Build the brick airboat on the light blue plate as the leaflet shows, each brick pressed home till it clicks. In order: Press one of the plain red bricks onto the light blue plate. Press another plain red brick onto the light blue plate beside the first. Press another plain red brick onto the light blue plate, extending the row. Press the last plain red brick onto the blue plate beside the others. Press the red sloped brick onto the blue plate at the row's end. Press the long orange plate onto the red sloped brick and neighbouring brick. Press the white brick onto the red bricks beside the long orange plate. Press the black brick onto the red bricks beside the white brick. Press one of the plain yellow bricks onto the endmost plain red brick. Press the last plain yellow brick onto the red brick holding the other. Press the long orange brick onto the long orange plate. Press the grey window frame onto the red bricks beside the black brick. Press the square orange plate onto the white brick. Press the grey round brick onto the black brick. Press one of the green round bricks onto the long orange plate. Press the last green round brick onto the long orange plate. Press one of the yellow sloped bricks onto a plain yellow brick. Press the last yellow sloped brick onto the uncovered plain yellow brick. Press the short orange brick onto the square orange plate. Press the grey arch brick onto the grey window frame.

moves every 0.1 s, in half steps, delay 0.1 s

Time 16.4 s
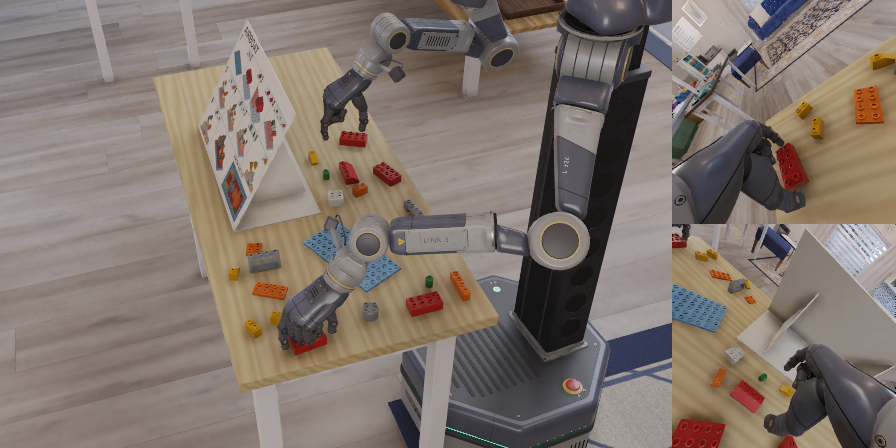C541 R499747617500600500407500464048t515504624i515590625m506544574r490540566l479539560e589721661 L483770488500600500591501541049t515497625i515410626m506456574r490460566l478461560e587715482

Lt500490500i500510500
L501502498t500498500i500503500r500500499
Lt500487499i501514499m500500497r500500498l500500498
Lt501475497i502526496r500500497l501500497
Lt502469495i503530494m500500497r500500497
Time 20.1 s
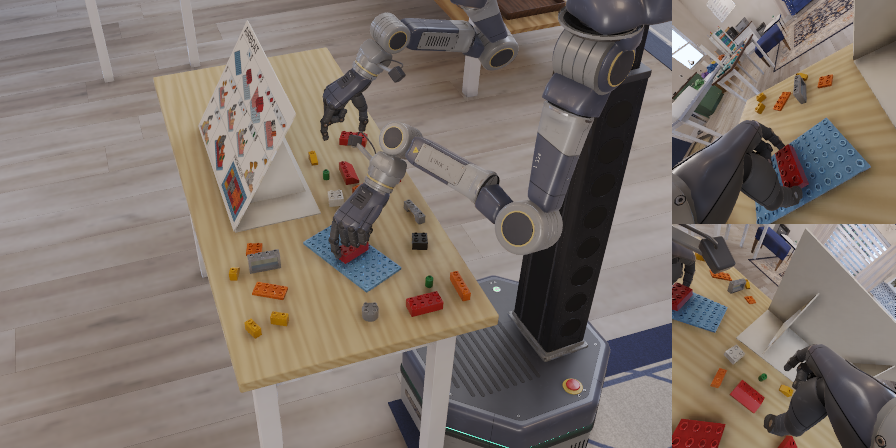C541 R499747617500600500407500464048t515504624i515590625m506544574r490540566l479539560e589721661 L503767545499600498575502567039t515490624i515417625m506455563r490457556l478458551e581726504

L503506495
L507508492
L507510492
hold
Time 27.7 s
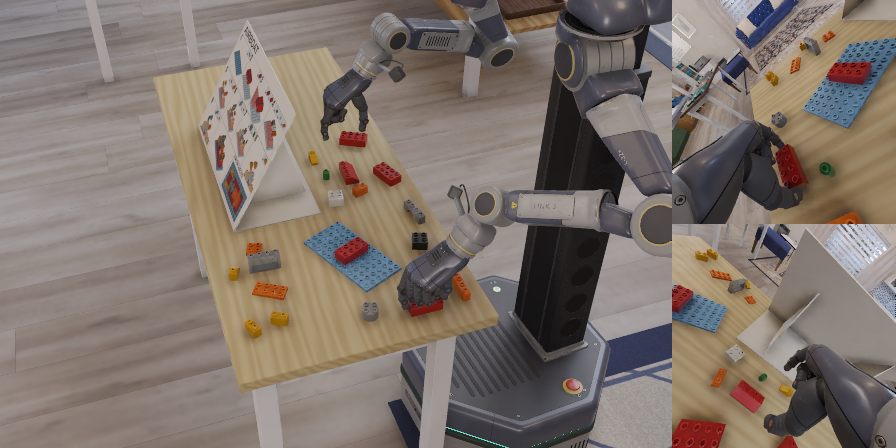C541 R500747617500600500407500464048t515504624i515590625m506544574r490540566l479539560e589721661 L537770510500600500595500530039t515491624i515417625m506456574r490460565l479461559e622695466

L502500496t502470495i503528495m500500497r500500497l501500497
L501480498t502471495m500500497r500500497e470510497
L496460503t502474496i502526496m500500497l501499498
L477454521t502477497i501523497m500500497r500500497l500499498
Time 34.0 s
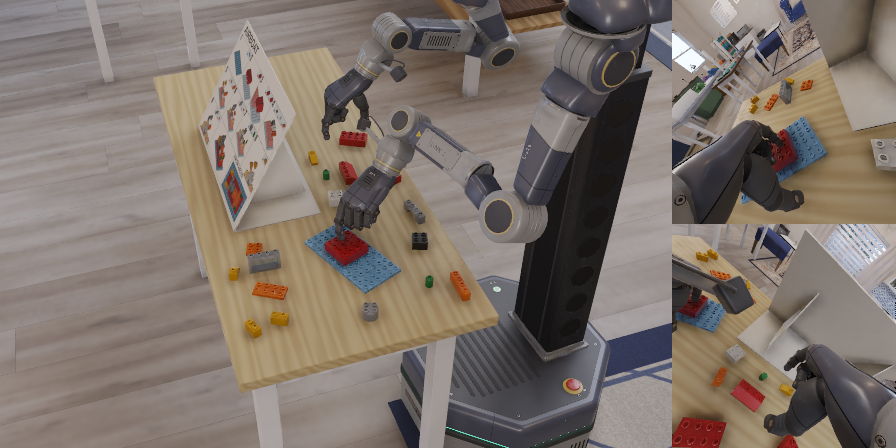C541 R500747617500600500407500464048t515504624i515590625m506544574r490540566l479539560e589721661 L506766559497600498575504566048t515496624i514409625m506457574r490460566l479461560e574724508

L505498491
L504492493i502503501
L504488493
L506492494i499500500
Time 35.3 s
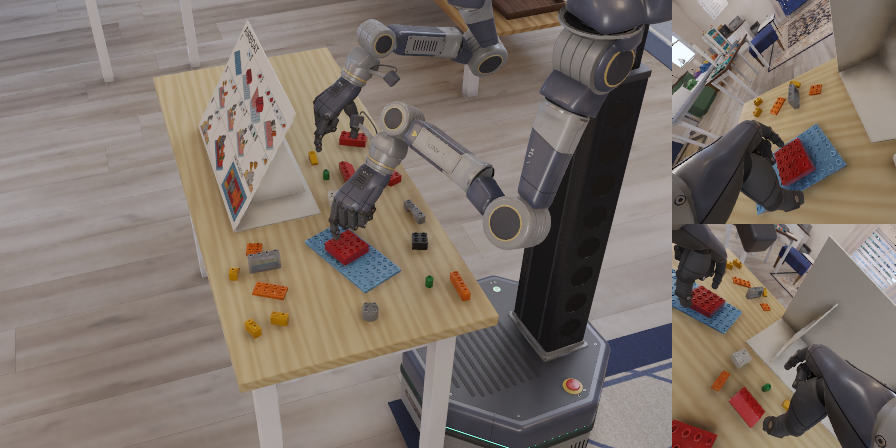C541 R494752611500600499421500438052t515501624i515592625m506544574r490540566l479539560e578725657 L502759547500600505577497564047t515496624i515411625m506457574r490460566l479461560e580724500

R515532472502442501500 L465488389521510503500e510484460
R531524485500442500500 L465488389523510504500e505482462
R541518495500442500500 L468488391524510502500
R546512500500442500500 L481486389524510502500
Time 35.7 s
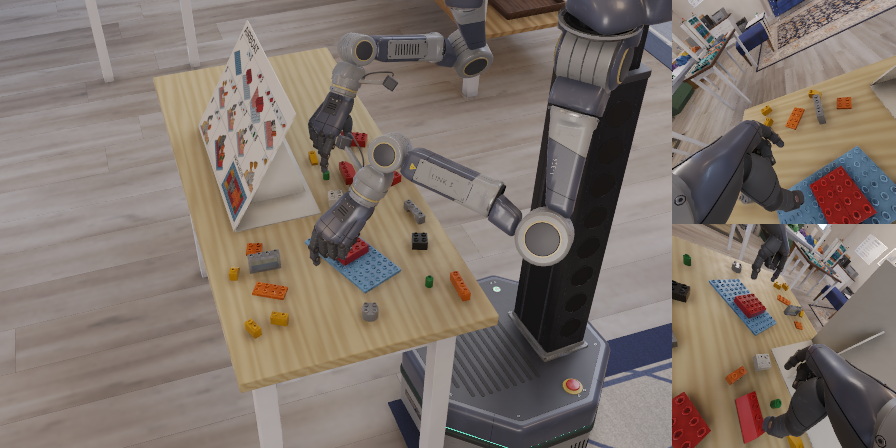C541 R497758607500600500455500411052t515501624i515593625m506544574r490540566l479539560e573724662 L493755525498598521581489557047t515496624i515411625m506457574r490460566l479461560e588721491

R546510503500442500500 L498486387525512500500
R546508503500442500500 L524486390525512500500e521480466
R547506505500444500500 L547486398525512500500e530484471
R549506506500442500500 L564486408524510497500e536490481
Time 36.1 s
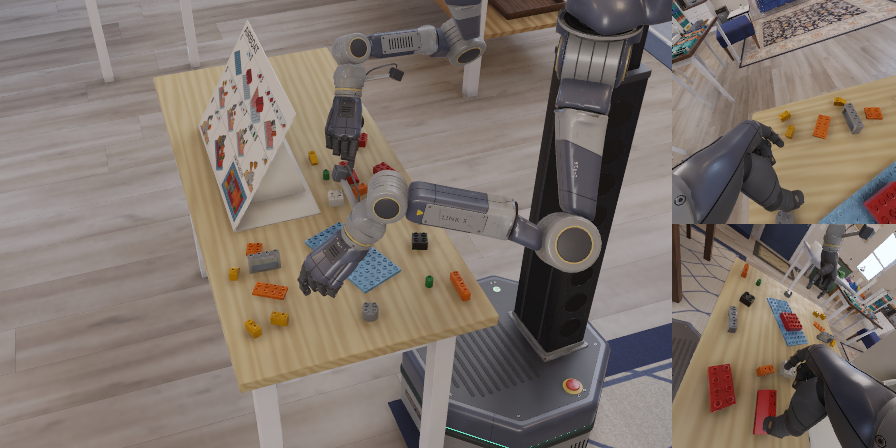C541 R506759608500600500497500400052t515501624i515593625m506544574r490540566l479539560e569719669 L494751502500592539585480548047t515496624i515411625m506457574r490460566l479461560e597719484

R549506506500442500500 L576486416523510496500e535492487
R552508508503442499500 L575488422520510497500e532492488
R555510507503444499500 L568492430515508497500e525490488
R553512507500452500500 L556498444511506497500e516492491
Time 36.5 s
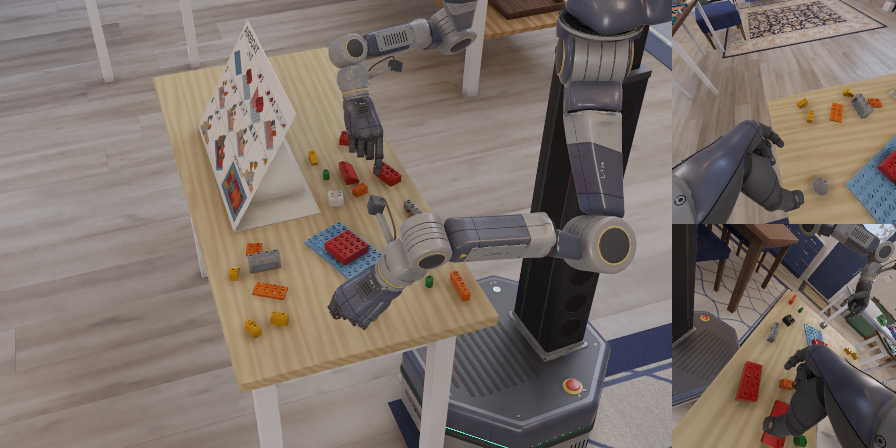C541 R517760610499600500540500408052t515501624i515593625m506544574r490540566l479539560e564715675 L509748484504585553588472538047t515496624i515411625m506457574r490460566l479461560e607717482

R547514505501462498500 L540504460507504499500e510494494
R529512505501478498500 L520506479e502498496
L507504492e494498499
hold
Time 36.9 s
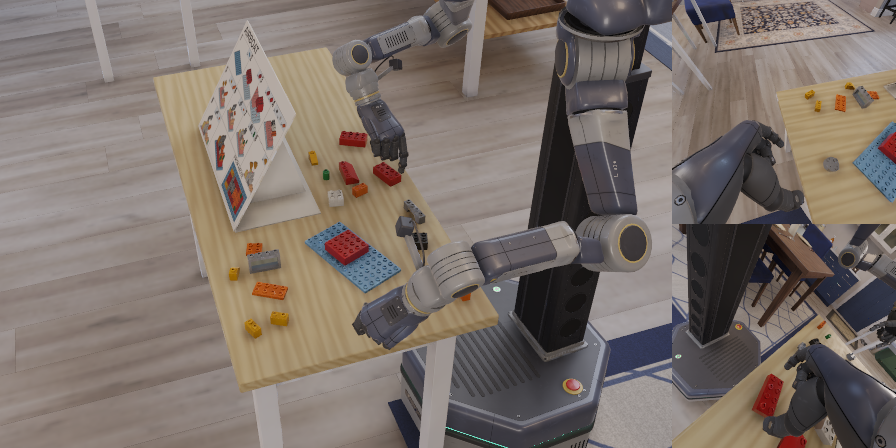C541 R525762611500600499560500420052t515501624i515593625m506544574r490540566l479539560e563714677 L516747478506582556589470535047t515496624i515411625m506457574r490460566l479461560e609716481

hold
hold
hold
R503502495
R504502493 L501504498
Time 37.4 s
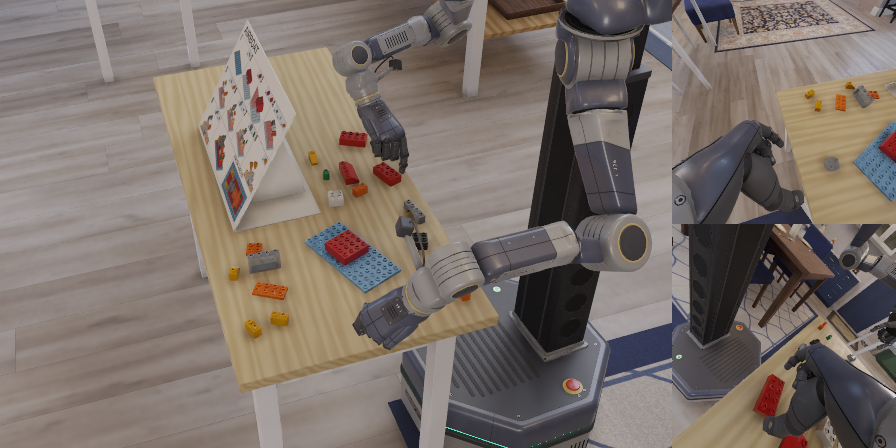C541 R524762611500600499560499420052t515501624i515593625m506544574r490540566l479539560e563714677 L516747478506583556589470535047t515496624i515411625m506457574r490460566l479461560e609716481

R505502496 L501504498501500498500
R504502497
hold
hold
R498518499502500501500
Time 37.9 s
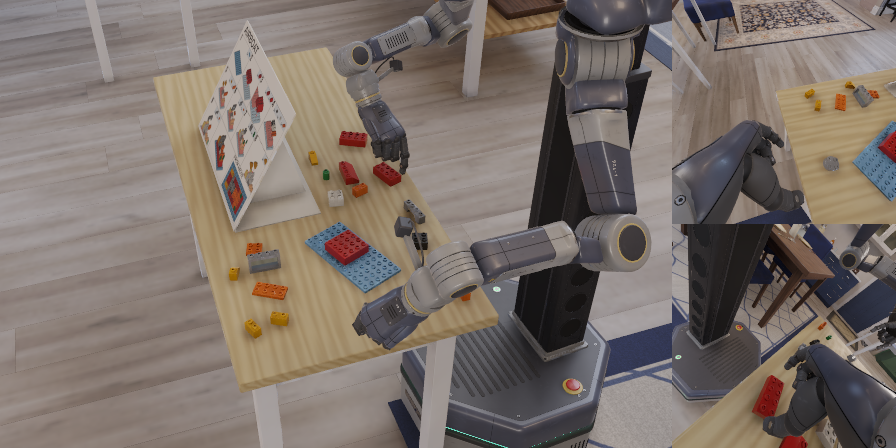C541 R525762611500600499560499420052t515501624i515593625m506544574r490540566l479539560e563714677 L516748478507582556588469535047t515496624i515411625m506457574r490460566l479461560e609716481

R496534500
R496538498
R501532498
R504520497
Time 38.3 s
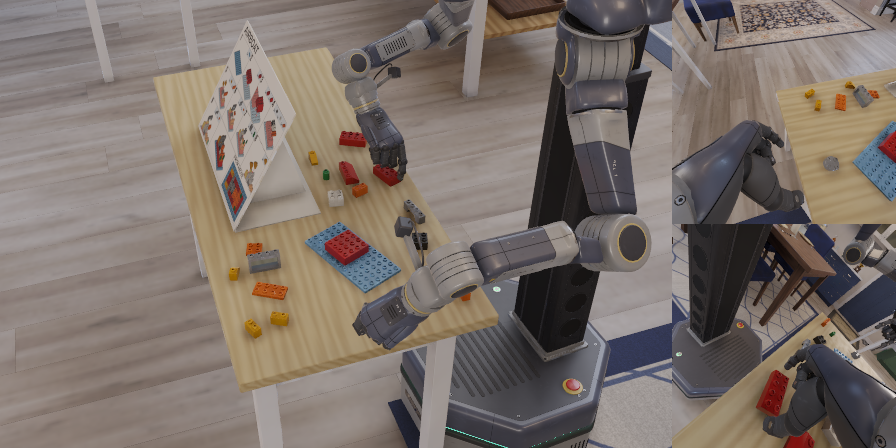C541 R524769611500600500560500420052t515501624i515593625m506544574r490540566l479539560e563715675 L516748478507582556588469535047t515496624i515411625m506457574r490460566l479461560e609716481

hold
hold
hold
Rt500510500i500490500
Rt500506501i500494501
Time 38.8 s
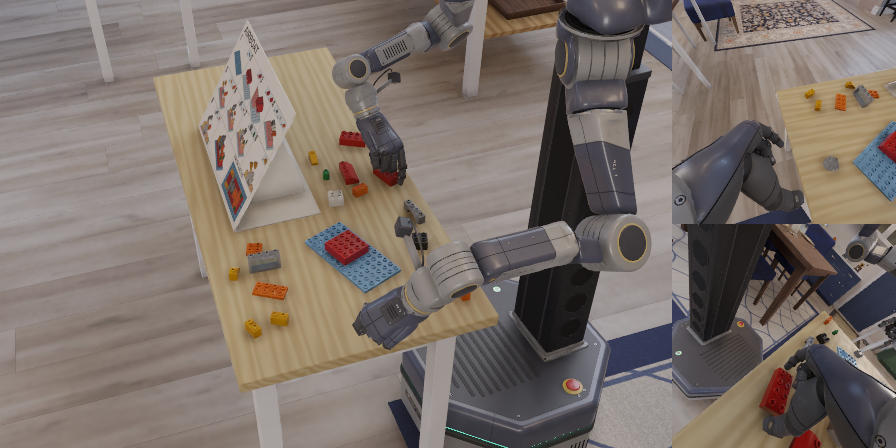C541 R524770611500600500560500420049t515503624i515590625m506544574r490540566l479539560e564715675 L516748478507582556588469535047t515496624i515411625m506457574r490460566l479461560e609716481

Rt500515500i500485500m500500498r500500498l500500498
Rt500504500i500495500m500500499r499500500l500500499
Rt500501500i500498500
Rt501514499i501487499m500500499r500500499l500500499
Rt501527496i502475496m500500497r500500497l501500497
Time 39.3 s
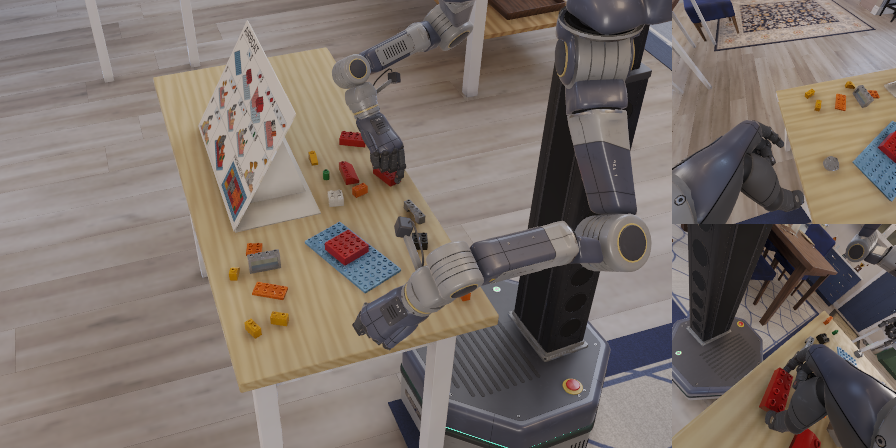C541 R524770611500600500560500420039t515509625i515584626m506544573r490540566l478539559e564715675 L516748478507582556588469535047t515496624i515411625m506457574r490460566l479461560e609716481

Rt502532494i503469494
R501490498t502529495i503471495m500500497r500500497l501501497
R501468498m500500497r500500497
R493454483502512501500t502526496i502474496m500500497l500500498
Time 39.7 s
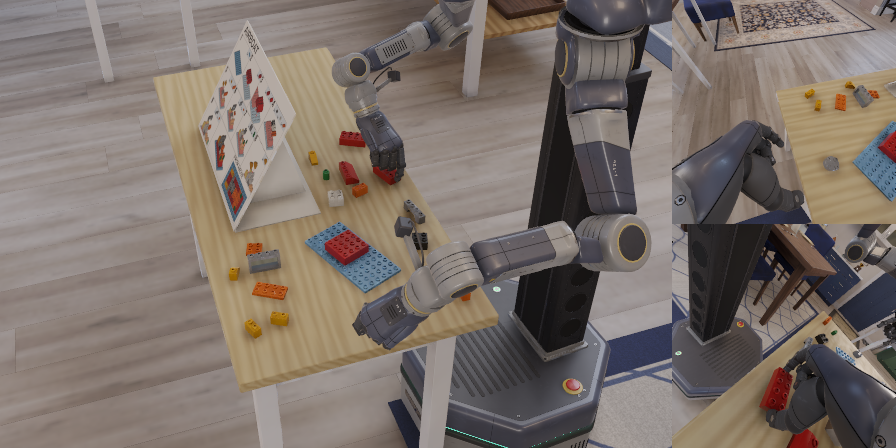C541 R523767611500600500559500420037t515511624i516583626m506544569r490540561l479540555e563715676 L516748478507582556588469535047t515496624i515411625m506457574r490460566l479461560e609716481

R480452457502530501500t502523496i501476496m500500497r500501497l500500498e497506494
R468464437501544498500t502521497i501478497m500500497l500500498e495518479
R463484430501552498500t501520498i501480498m500500497r500501497l500501498
R463498430500556500500t501518498i501481498m500500497l500501498
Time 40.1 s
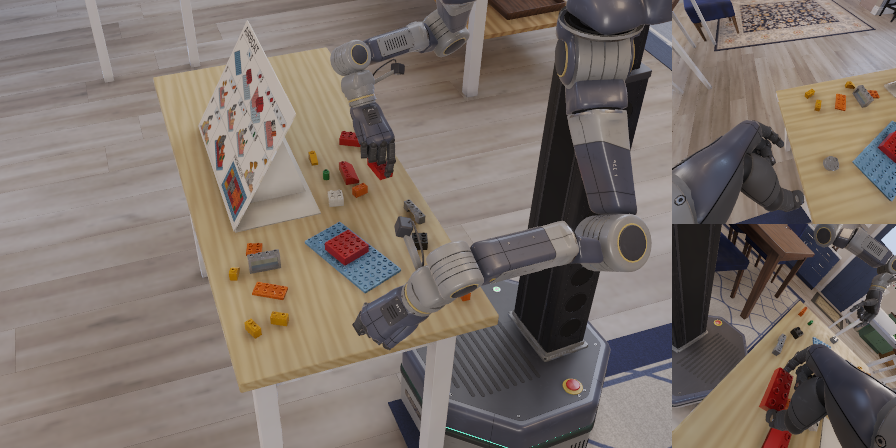C541 R517759600501600501533500406038t515510624i515583625m506544565r490541558l478540553e561719669 L516748478507582556588469535047t515496624i515411625m506457574r490460566l479461560e609716481

R464502432499556502500i501482498m500501498r500501498
R467502436500556500500t501517498l500501499
R468502437502556501500m500501499r500501499
R467502439502556501500r500501499
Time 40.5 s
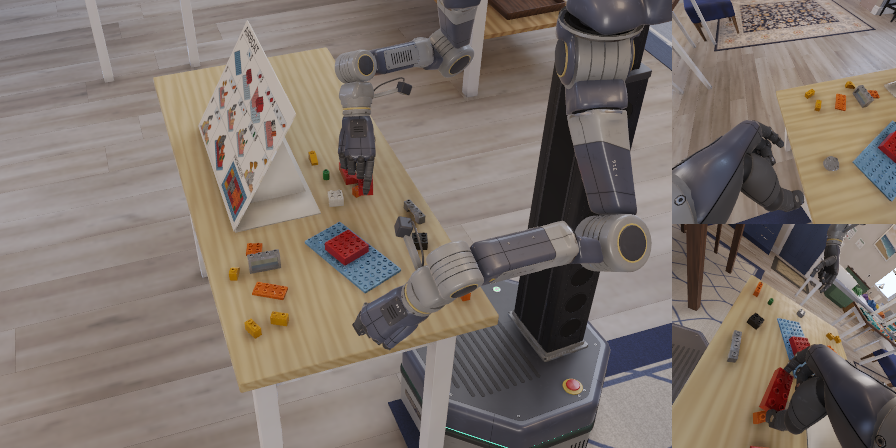C541 R509759586501600501491501400039t515510624i514583625m506545563r490542556l478542551e564726658 L516748478507582556588469535047t515496624i515411625m506457574r490460566l479461560e609716481

R467502439499556502500t501518498i502482498r500502499
R467502436499556502500
R466502433502556501500
R464502432502556501500
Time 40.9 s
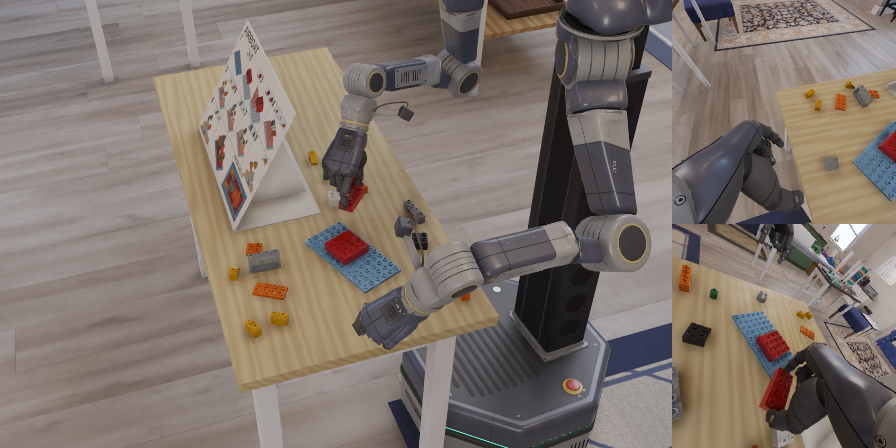C541 R501759572501600500450501413039t515510624i515583625m506545563r490543556l478542551e567732641 L516748478507582556588469535047t515496624i515411625m506457574r490460566l479461560e609716481

R462504429500552500500
R465508435500544500500
R474516452502532501500
R487516470501518503500
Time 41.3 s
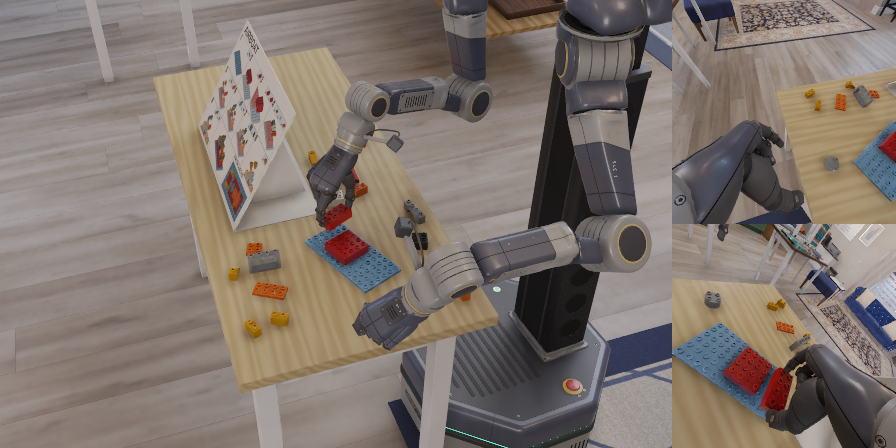C541 R493760559501600500425501434039t515510624i515583625m506545563r490543556l478542551e570733620 L516748478507582556588469535047t515496624i515411625m506457574r490460566l479461560e609716481

R496510486
hold
hold
hold
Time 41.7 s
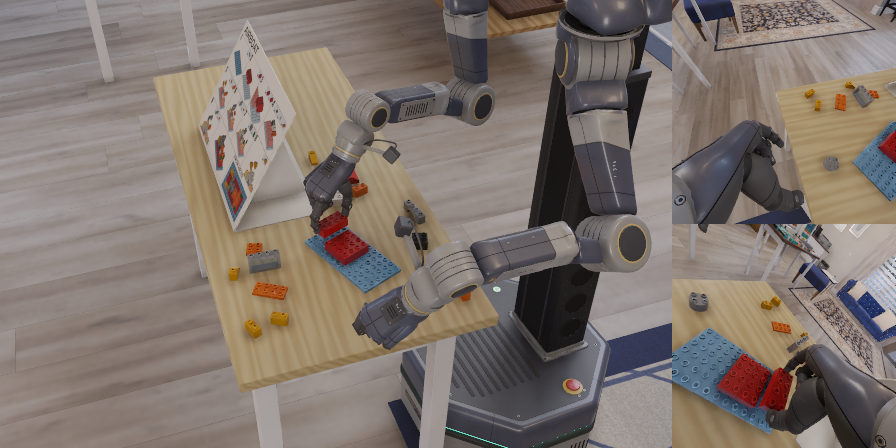C541 R493761558500600500423500436039t515510624i515583625m506545563r490543556l478542551e570733619 L516748478507582556588469535047t515496624i515411625m506457574r490460566l479461560e609716481

R503504499
R502510501501498503500
R502516501
R501522498500500500500t500518498i502481498 L501502498
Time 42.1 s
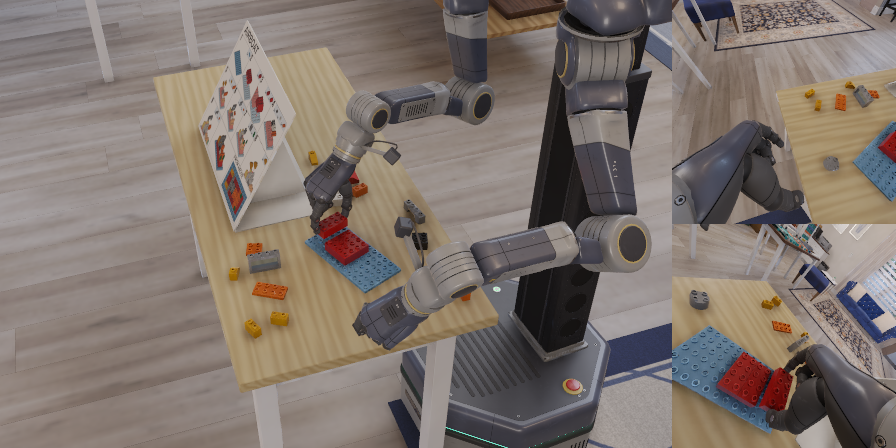C541 R492763558499600500424499435039t515510624i515583625m506545563r490543556l478542551e569733621 L516748478507582556588469535047t515496624i515411625m506457574r490460566l479461560e609716481

R502524496
R504524497
R504520497
R504512497
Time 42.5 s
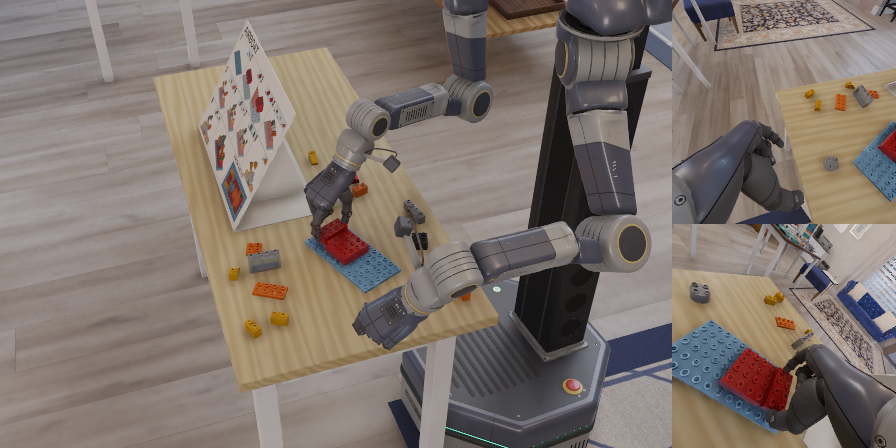C541 R492767558500600500424500435039t514510624i516583626m506545563r490543556l478542551e569733623 L516747478507582556588469535047t515496624i515411625m506457574r490460566l479461560e609716481

R504508497
R505506496
Rt501519498
R504508497t502519498
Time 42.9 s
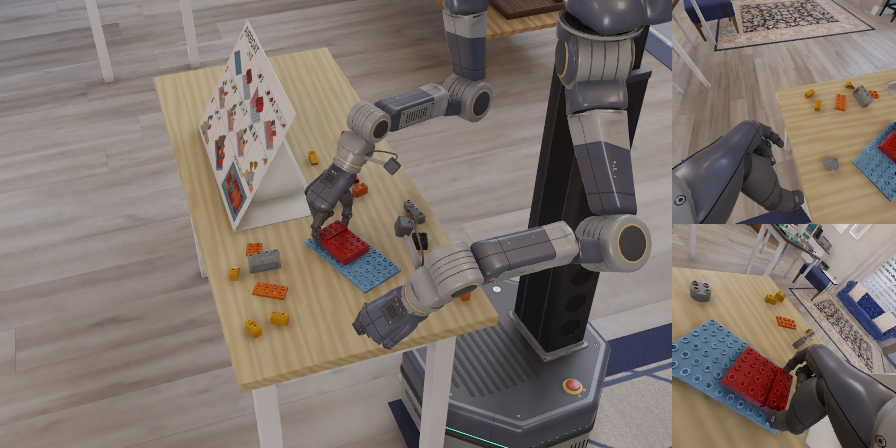C541 R493768558499600500423499436039t514510624i516583626m506545563r490543556l478542551e569733623 L516747478507582556588469535047t515496624i515411625m506457574r490460566l479461560e609716481

R501510498
R501512498t503519498
hold
hold
R504508497
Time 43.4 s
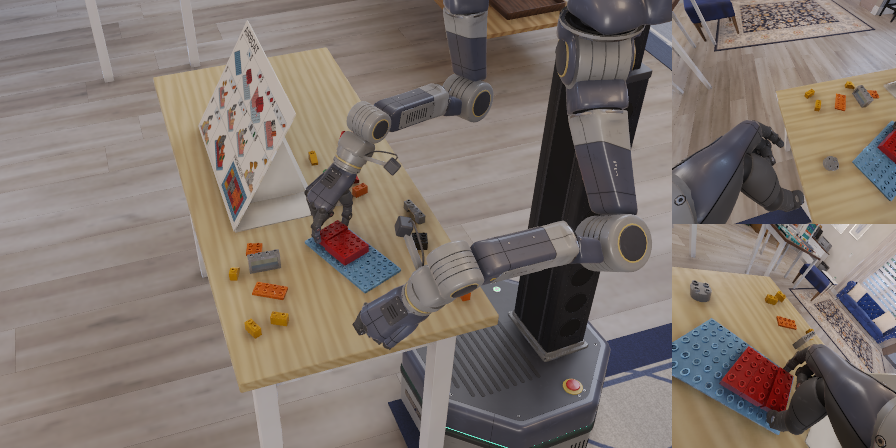C541 R493768558499600500424499435039t514510624i516583625m506545563r490543556l478542551e569733623 L516747478507582556588469535047t515496624i515411625m506457574r490460566l479461560e609716481

R504504497
R504504497500504500500
R505504496500506500500
hold
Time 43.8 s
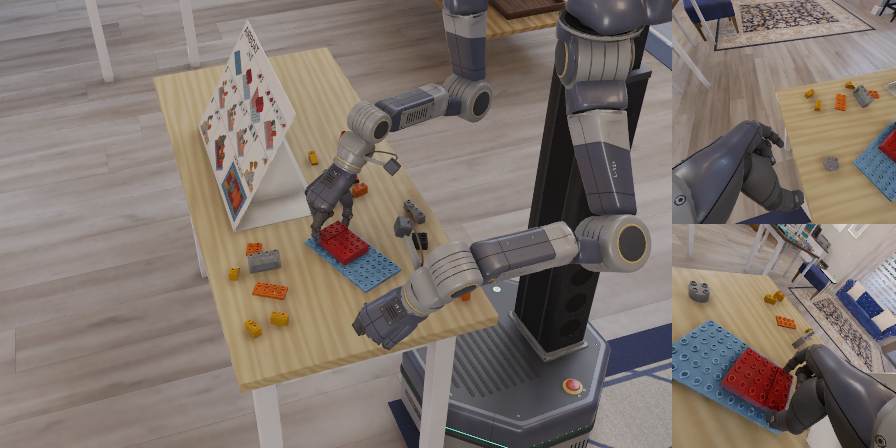C541 R493768558499600500422499437039t514510624i516583625m506545563r490543556l478542551e569733623 L516748478507582556588469535047t515496624i515411625m506457574r490460566l479461560e609716481

R505504496500502500500
R502506496
R501508498
R501510498
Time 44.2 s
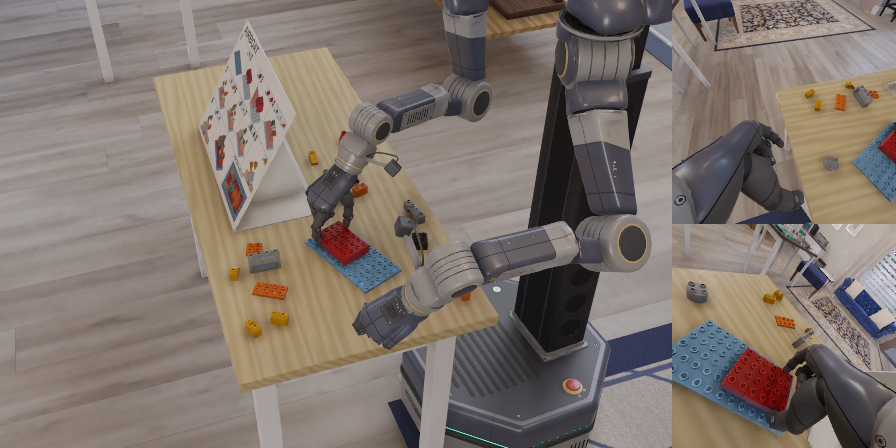C541 R493768557499600500422499438039t514510624i516583625m506545563r490543556l478542551e569733624 L516747478507582556588469535047t515496624i515411625m506457574r490460566l479461560e609716481

Rt503519498i500482498
R501510498
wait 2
Rt502509500i501491500
R501506498t501500500i501500500
R503504499t500499500i500502500
R503502499t500498500i500503500
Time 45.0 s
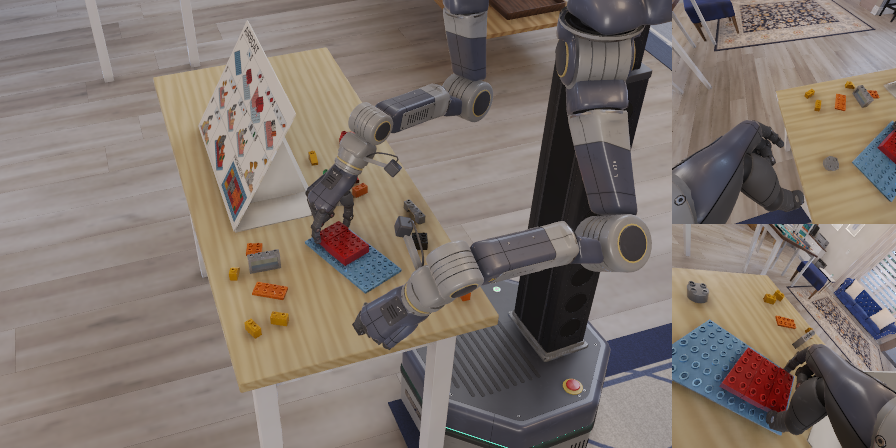C541 R493768557500600500422499438041t514509624i515584625m506545563r490543556l478542551e569733624 L516748478507582556588469535047t515496624i515411625m506457574r490460566l479461560e609716481

Rt500497500i500503500
R501496498t500495500i500504500m500499503r500499502l500499501
R503482499t501497500i500503500m500499507r500496504l500500503
R508470502m500498507r500499505l500499504
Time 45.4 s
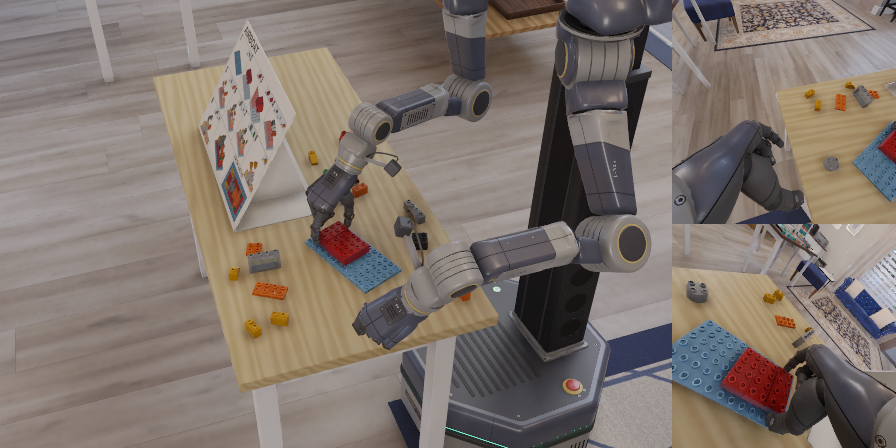C541 R493767558499600500422499438047t514505624i515589625m506544564r490543557l478541552e569733623 L516747478507582556588469535047t515496624i515411625m506457574r490460566l479461560e609716481

R523478513501500498500m500499507r500499503l501497504
R538496523m500500505r500501504l501498505
R540504527e474494606
R534508521r499500503e472488597
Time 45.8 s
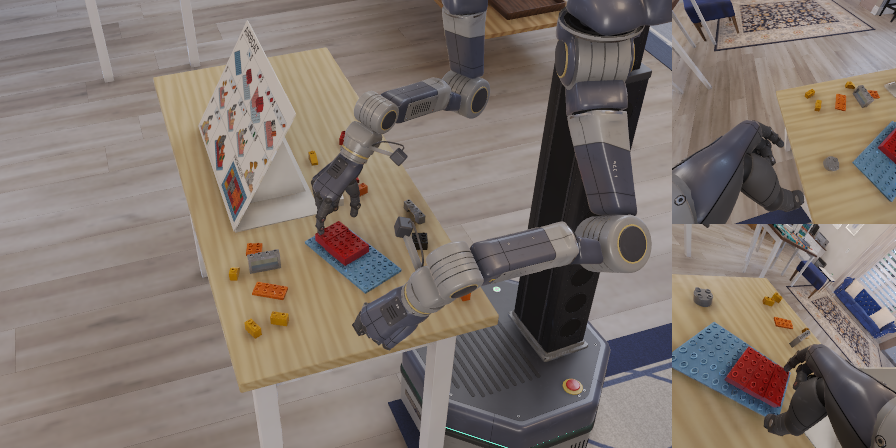C541 R498763562500600500421500438047t515504624i515589625m506543573r490541562l478539557e566733635 L516748478507582556588469535047t515496624i515411625m506457574r490460566l479461560e609716481

R519510511m500500501l500500502e480488566
R509516500r500500502
R504522497r500500501
R503528499r500499501
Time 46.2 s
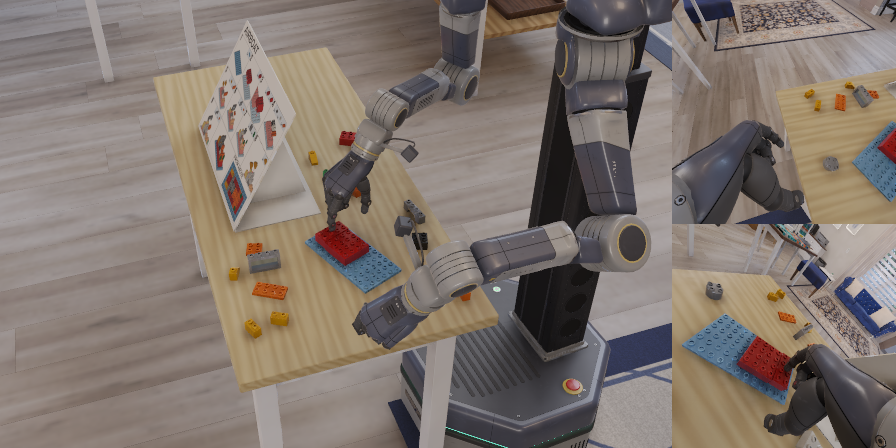C541 R501765564500600499421499438047t515504624i515589625m506543574r490541565l478539560e564732641 L516747478507582556588469535047t515496624i515411625m506457574r490460566l479461560e609716481

R502536501r500499501
R503540504
R503540504
Ri502501501
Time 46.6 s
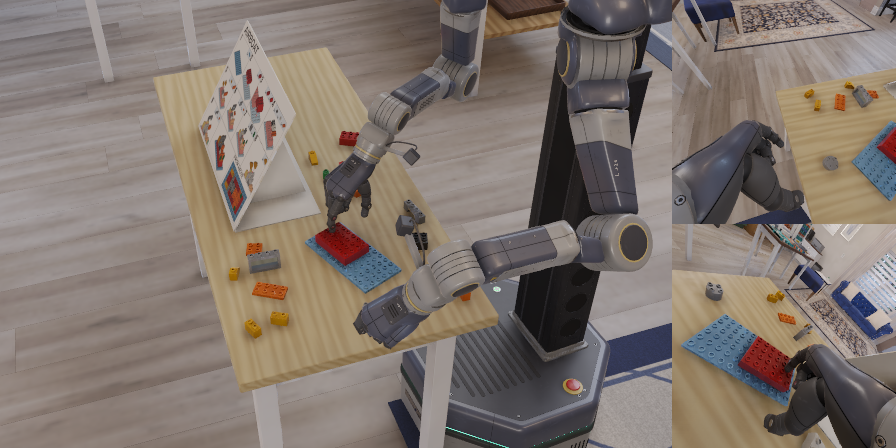C541 R502766564497600496421495438047t515504624i514589625m506543574r490540566l478539560e563731644 L517747478506582556589469535047t515496624i515411625m506457574r490460566l479461560e609716481

R503526504
R503516504i503501501
R503506504
R504500502
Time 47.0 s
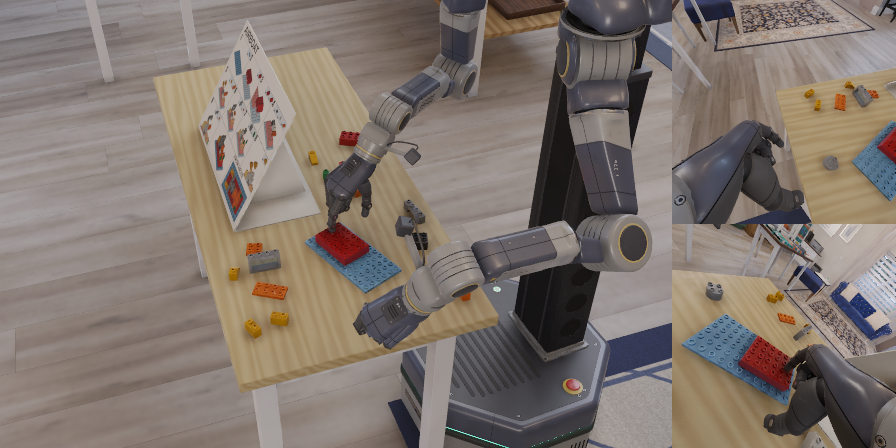C541 R502766564498600497421496438047t515504624i515590625m506543574r490540566l478539560e564731643 L516748478507582556588469535047t515496624i515411625m506457574r490460566l479461560e609716481

R503494499
R504488497
R504490497i499499500
hold
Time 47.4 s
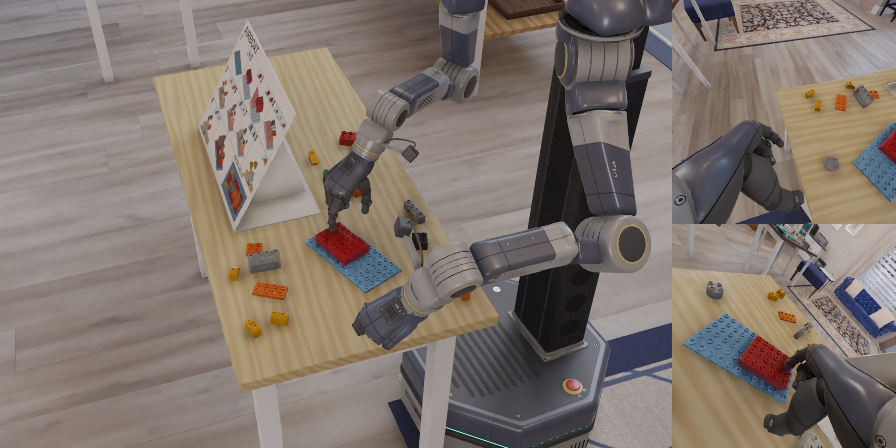C541 R502764564500600500421500438047t515504624i516590626m506543574r490540566l478539560e564732641 L516747478507582556588469535047t515496624i515411625m506457574r490460566l479461560e609716481

hold
hold
hold
R502490517500502500500t500497500i500503500
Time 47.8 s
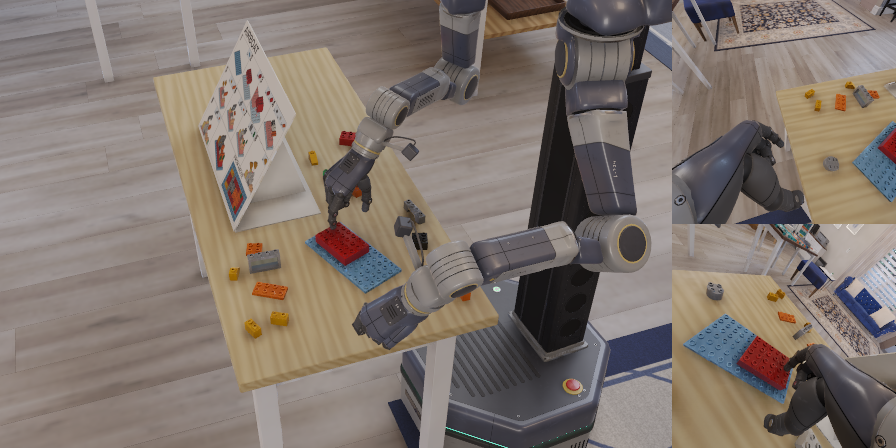C541 R502764565500600500421500438047t515504624i515589626m506543574r490540566l478539560e565732641 L516747478507582556588469535047t515496624i515411625m506457574r490460566l479461560e609716481

R504478543500506500500e484480575
R505484574500516500500e485464610
R505496594500524500500e498448629
R509504605501530498500e518438626
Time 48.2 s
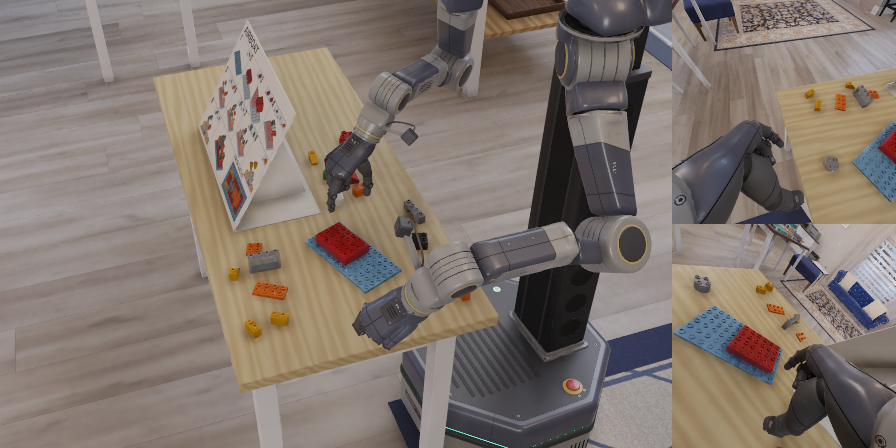C541 R502760580500600499415500447051t515502624i515592626m506543574r490540566l478539560e563727657 L516747478507582556588469535047t515496624i515411625m506457574r490460566l479461560e609716481

R509504608501534498500e537434611
R509504608503538499500e555432596
R510504606503542499500e566432579
R510504606501542498500e574432565
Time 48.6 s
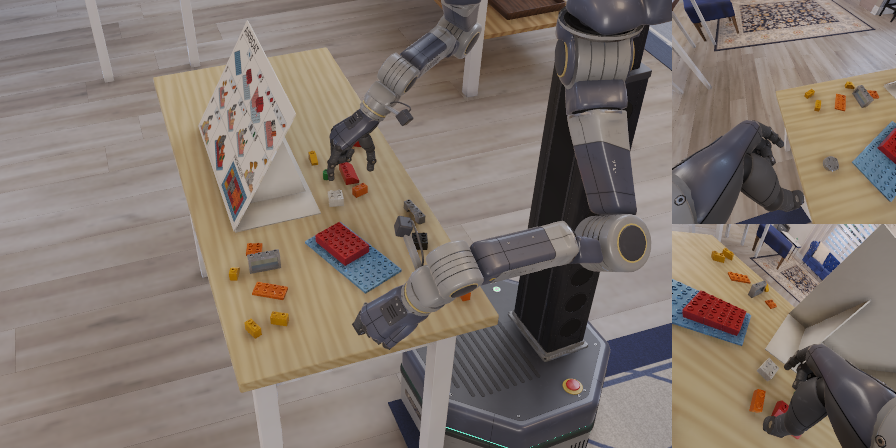C541 R503760604500600500403500474051t515501624i515592626m506543574r490540566l478539560e572716674 L516747478507582556588469535047t515496624i515411625m506457574r490460566l479461560e609716481

R509504608501542498500e577434551
R509504608503540499500e578434541
R509506605502536501500e573434533
R509506601500532500500e563436527
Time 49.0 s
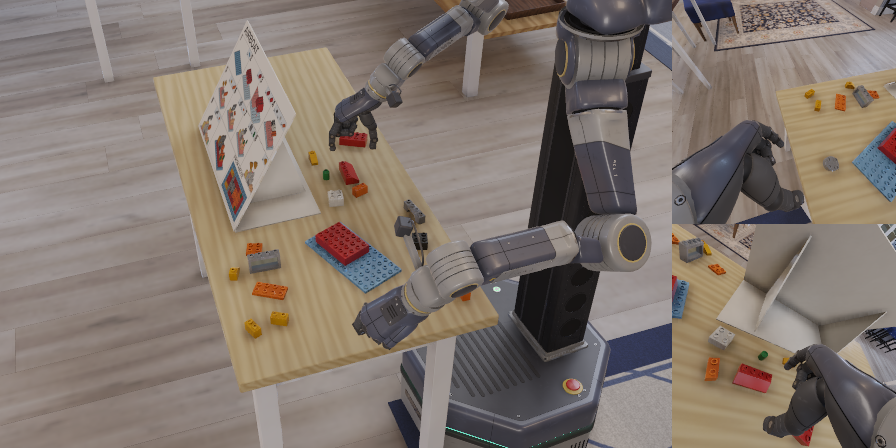C541 R505761628500600499400500504051t515501624i515592626m506543574r490540566l478539560e588705680 L516747478507582556588469535047t515496624i515411625m506457574r490460566l479461560e609716481

R508504593501526498500e560450512
R508508573503518499500e552468497
R508514548502512501500
R506512522500506500500
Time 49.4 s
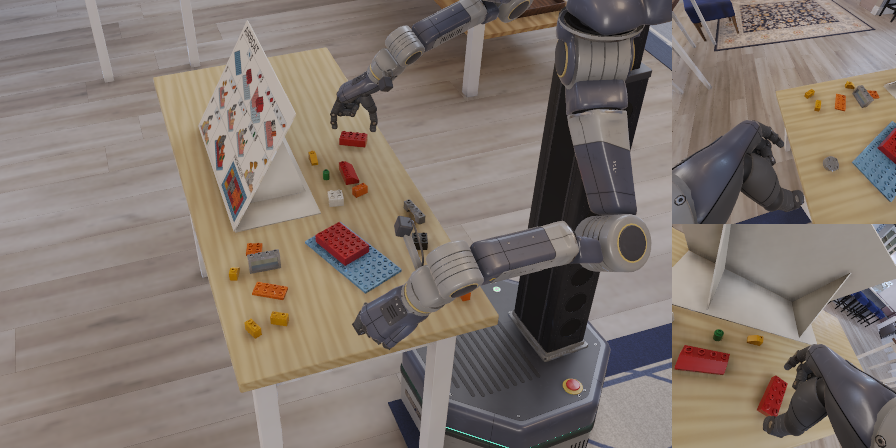C541 R505762645500600499402500519051t515501624i515592626m506543574r490540566l478539560e599699679 L516747478507582556588469535047t515496624i515411625m506457574r490460566l479461560e609716481

hold
hold
hold
hold
hold
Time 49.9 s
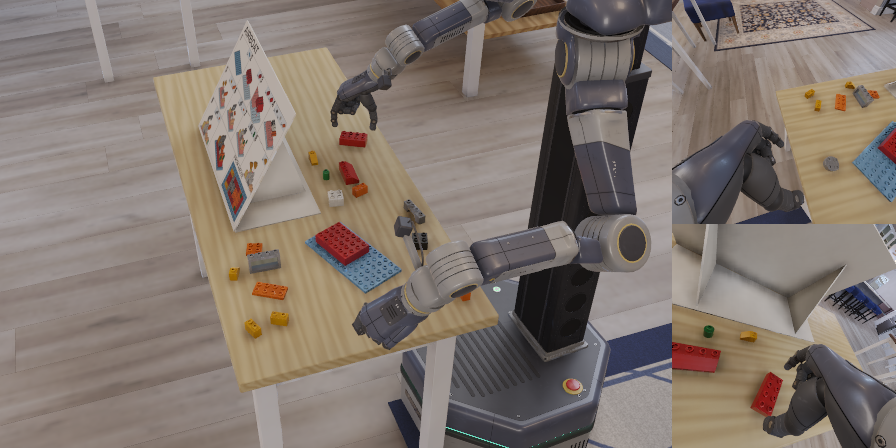C541 R505762646500600499402500520051t515501624i515592626m506543574r490540566l478539560e600699679 L516747478507582556588469535047t515496624i515411625m506457574r490460566l479461560e609716481

R506506494
hold
R507506495
hold
hold
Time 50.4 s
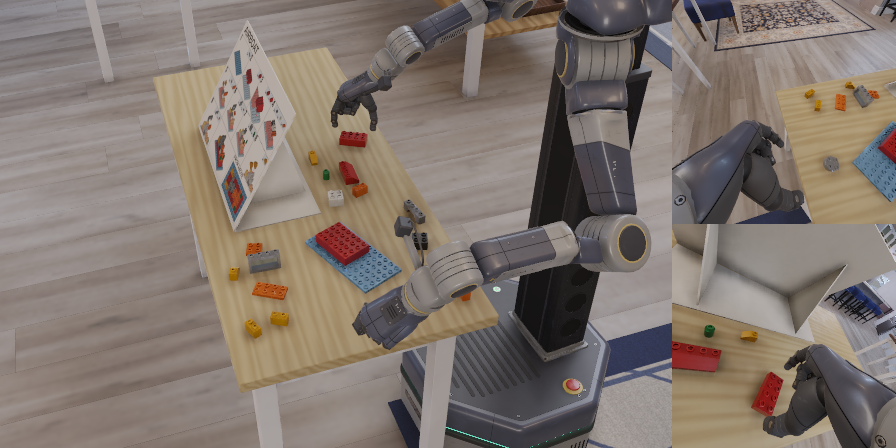C541 R505763646500600499402500520051t515501624i515592626m506543574r490540566l478539560e600699678 L516747478507582556588469535047t515496624i515411625m506457574r490460566l479461560e609716481

R505520491
R505536491
R507540492
R507534495
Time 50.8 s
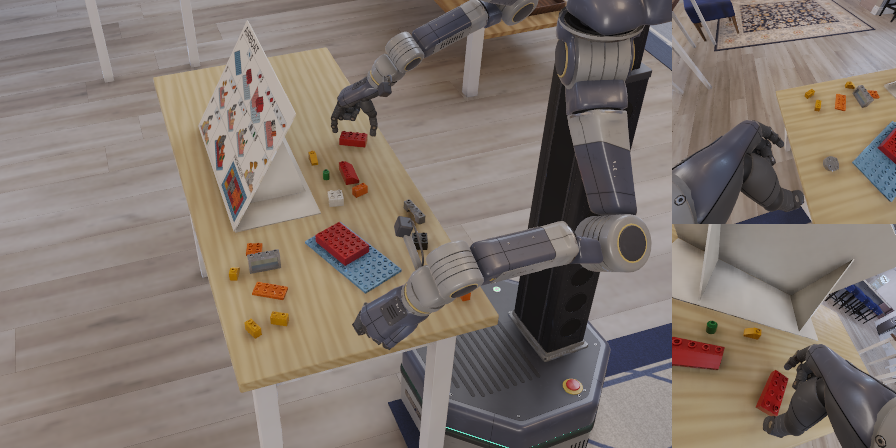C541 R505768646500600499402501520051t515501624i515592626m506543574r490540566l478539560e600701676 L516747478507582556588469535047t515496624i515411625m506457574r490460566l479461560e609716481

R506522494
hold
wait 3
R506502497
hold
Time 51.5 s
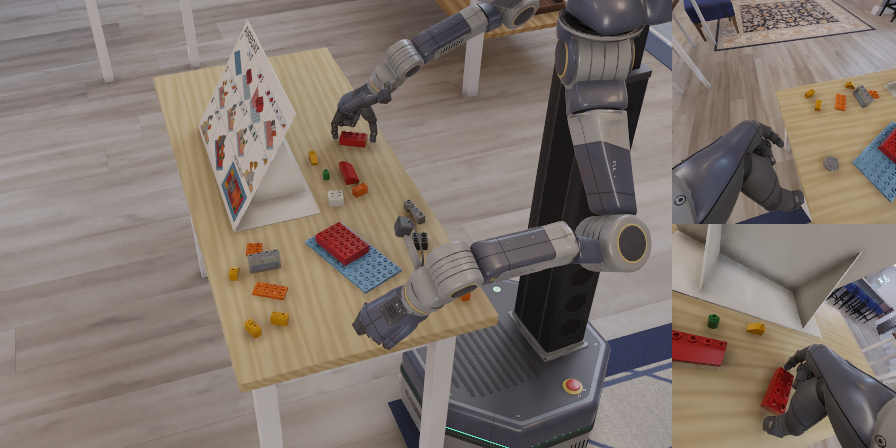C541 R505770646500600499402501520051t515501624i515592626m506543574r490540566l478539560e600702676 L516747478507582556588469535047t515496624i515411625m506457574r490460566l479461560e609716481

hold
hold
Rt500509500i500492500
Rt500512500i500489500
Rt500506500i500495500
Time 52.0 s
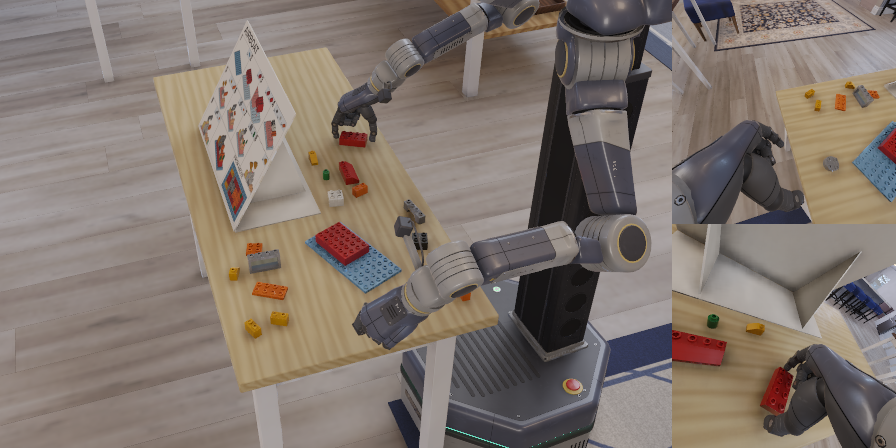C541 R505770646500600499402501520041t515508624i515585626m506543574r490540566l478539560e600702676 L516747478507582556588469535047t515496624i515411625m506457574r490460566l479461560e609716481

Rt500508500i500494500m500500499r500500499l501500499
Rt501519498i501482498m500500497r500500497l501500497
Rt502530495i502470495
R505490496t503530495i503469495m500500497r500500497l501500497
R506468494t502531494i503469494m500500497r500500497l501501497
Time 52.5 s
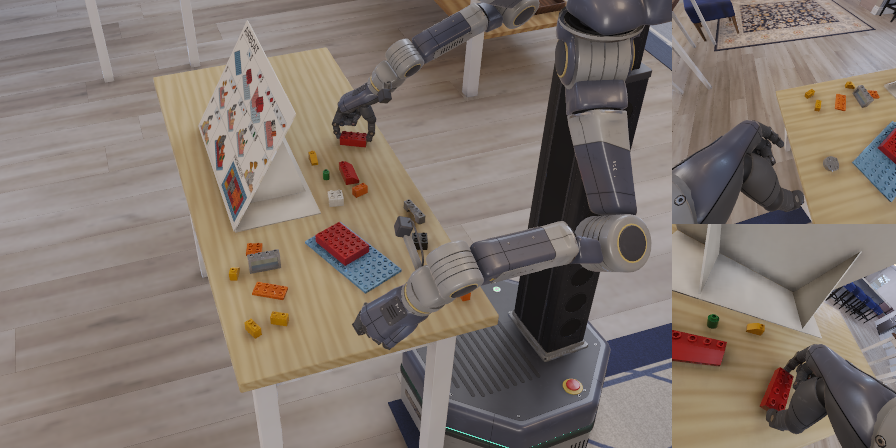C541 R505769646500600499402500520037t515511624i515583625m506543571r490540563l479539557e600702676 L516747478507582556588469535047t515496624i515411625m506457574r490460566l479461560e609716481

R507456474503496499500t502528495i503472495m500500497e485480528
R508456440503490499500t502526496i502475496m500500497r500500497l500500498e472496521
R507470413500484500500t502524497i502477497m500500497l500500498e464514512
R508488395500480500500t501522497i501479497m500500497r500501497l500500498e456528501
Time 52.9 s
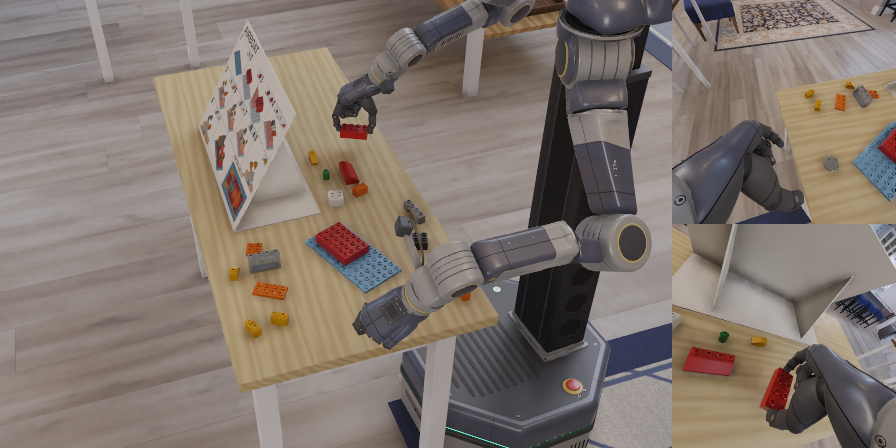C541 R506759636500600500401500514037t515511625i516583626m506543567r490540559l479540554e596704677 L516747478507582556588469535047t515496624i515411625m506457574r490460566l479461560e609716481

R510502387501476498500t501520497i501480497m500500497l500501498
R510506387501474498500i501481498r500501498
R509504388500472500500t501518498i502482498m500501498r500501498l500501499
R507502387500470500500l500501499e452534479
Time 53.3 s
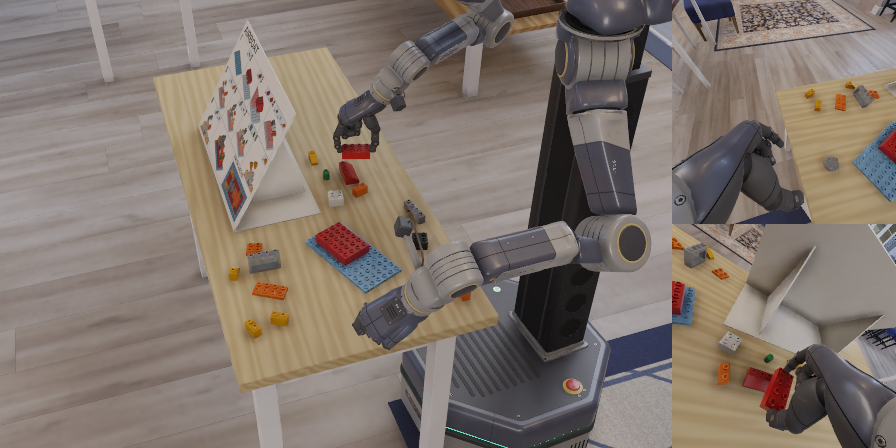C541 R507759612500600500400500495038t515511624i515584625m506544564r490541557l478541552e583716671 L516747478507582556588469535047t515496624i515411625m506457574r490460566l479461560e609716481

R507504387500470500500m500501499r499501499e452534471
R507504387498468499500t501519498m500501499r499502499e462532461
R506502389498468499500i501481498e470530454
R508502390500470500500e476528448
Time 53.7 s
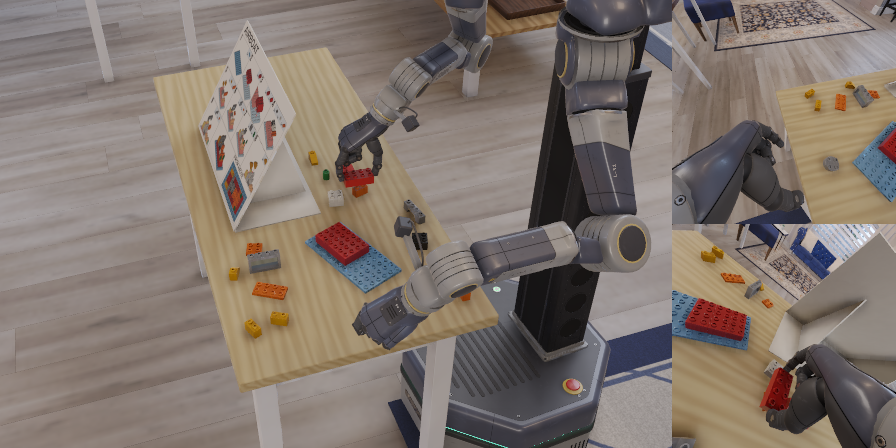C541 R507759588500600500404500471039t515511624i516584625m506545563r490543556l478541551e572726658 L516748478507582556588469535047t515496624i515411625m506457574r490460566l479461560e609716481

R508504390500470500500e483524440
R505502391500470500500e489520437
R505502391500472500500
R505502391500474500500
